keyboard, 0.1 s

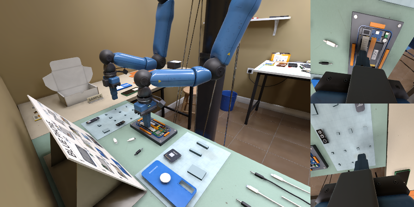R -253 351 791, 0 100 0, -71 0 70, 0. L -61 412 593, 0 100 0, 71 0 70, 0. Base. Camera 1252, -3 46 89, 100 6 0

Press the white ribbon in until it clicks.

L> f6
